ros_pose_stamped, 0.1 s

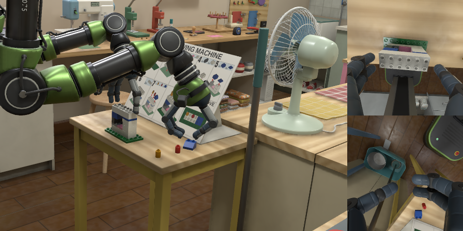R 400 -358 907, -1 1 -100, -59 81 1, 22, tips 0 -20 130, 12 19 130, -12 19 130. L 460 4 887, 0 2 -100, -2 -100 -2, 105, tips 0 61 145, 12 -60 146, -12 -60 146. Base. Camera -342 -1149 1323, 62 72 -32, 77 -64 6
right_pose: {position: {x: 0.3997, y: -0.3582, z: 0.9072}, orientation: {x: 0.308, y: -0.951, z: -0.004, w: 0.002}}
right_gripper: {position: 0.0218}
right_thumb: {thumb_x: 0.0000, thumb_y: -0.0199, thumb_z: 0.1297}
right_index: {index_x: 0.0115, index_y: 0.0190, index_z: 0.1305}
right_middle: {middle_x: -0.0115, middle_y: 0.0191, middle_z: 0.1304}
left_pose: {position: {x: 0.4599, y: 0.0044, z: 0.8875}, orientation: {x: -1.000, y: 0.009, z: 0.001, w: 0.008}}
left_gripper: {position: 0.1046}
left_thumb: {thumb_x: 0.0000, thumb_y: 0.0614, thumb_z: 0.1453}
left_index: {index_x: 0.0115, index_y: -0.0602, index_z: 0.1460}
left_middle: {middle_x: -0.0115, middle_y: -0.0605, middle_z: 0.1463}
base: {forward: 0.0000, left: 0.0000, turn_left: 0.000}

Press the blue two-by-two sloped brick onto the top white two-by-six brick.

right_pose: {position: {x: 0.4000, y: -0.3583, z: 0.9069}, orientation: {x: 0.308, y: -0.951, z: -0.004, w: 0.002}}
right_thumb: {thumb_x: 0.0000, thumb_y: -0.0201, thumb_z: 0.1298}
right_index: {index_x: 0.0115, index_y: 0.0193, index_z: 0.1306}
right_middle: {middle_x: -0.0115, middle_y: 0.0193, middle_z: 0.1306}
left_pose: {position: {x: 0.4609, y: 0.0040, z: 0.9089}, orientation: {x: -1.000, y: 0.009, z: 0.001, w: 0.008}}
left_gripper: {position: 0.0982}
left_thumb: {thumb_x: 0.0000, thumb_y: 0.0564, thumb_z: 0.1453}
left_index: {index_x: 0.0115, index_y: -0.0542, index_z: 0.1460}
left_middle: {middle_x: -0.0115, middle_y: -0.0555, middle_z: 0.1463}
base: {forward: 0.0002, left: 0.0001, turn_left: 0.000}
